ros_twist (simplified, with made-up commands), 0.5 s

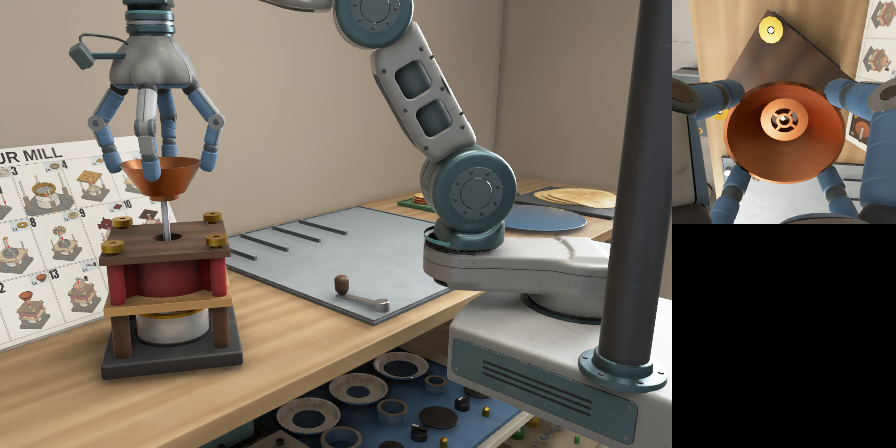R 472 406 270, 0 0 -100, 76 -65 0, 100, tips 0 -59 157, 59 0 157, 0 61 157, -60 0 157. Base. Camera -265 817 397, 68 -69 -26, -71 -70 0

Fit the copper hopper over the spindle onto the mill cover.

twist: {linear: {x: -0.001, y: 0.000, z: -0.003}, angular: {x: 0.00, y: 0.00, z: 0.00}}
gripper: {position: 0.083}
thumb: {thumb_x: 0.000, thumb_y: 0.000, thumb_z: 0.000}
index: {index_x: 0.000, index_y: 0.000, index_z: 0.000}
middle: {middle_x: 0.000, middle_y: 0.000, middle_z: 0.000}
ring: {ring_x: 0.000, ring_y: 0.000, ring_z: 0.000}
cmd_vel: {linear: {x: 0.000, y: 0.000}, angular: {z: 0.000}}
